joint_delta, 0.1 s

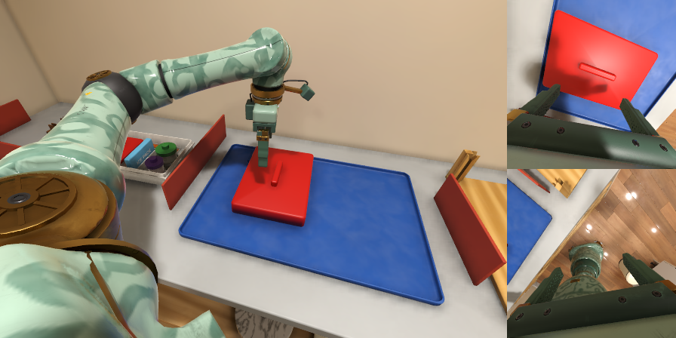R joints 138 40 -94 114 -96 119 -145, 383 -152 293, 0 0 -100, 0 -100 0, 110. L joints 88 72 -69 99 132 -124 23, 472 431 119, 0 -1 -100, -72 -69 1, 110. Torso joints 276. Base. Head 52 40. Camera 145 66 461, 48 60 -64, 78 -62 0

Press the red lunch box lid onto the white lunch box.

L496472507487494498454500 B500500500
